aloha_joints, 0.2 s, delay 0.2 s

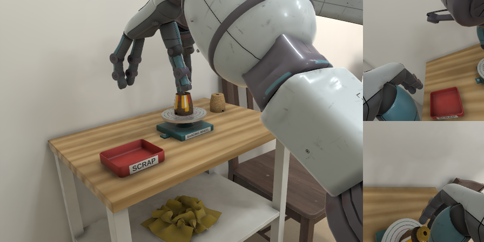R joints 142 -4 -99 73 84 -113 138, 775 180 146, 0 1 -100, 39 -92 -1, 38, tips 22 29 153, 30 87 154, 6 87 154. L joints 85 67 -16 114 68 -96 29, 687 445 221, 0 0 -100, -100 0 0, 119, tips 22 14 152, 30 -130 154, 6 -130 154. Torso joints 270. Camera 335 946 347, 47 -81 -34, -87 -49 -5
[1.488, 1.170, -0.276, 1.996, 1.190, -1.681, 0.500, 1.00, 0.022, 0.014, 0.152, 0.030, -0.130, 0.154, 0.006, -0.130, 0.154, 2.482, -0.076, -1.737, 1.266, 1.466, -1.970, 2.407, 0.32, 0.022, 0.029, 0.153, 0.030, 0.087, 0.154, 0.006, 0.087, 0.154, 0.270]

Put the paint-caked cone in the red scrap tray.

[1.488, 1.169, -0.276, 1.995, 1.190, -1.681, 0.500, 1.00, 0.022, 0.014, 0.152, 0.030, -0.130, 0.154, 0.006, -0.130, 0.154, 2.480, -0.080, -1.737, 1.264, 1.468, -1.976, 2.406, 0.08, 0.023, 0.051, 0.148, 0.029, 0.071, 0.151, 0.006, 0.077, 0.152, 0.270]
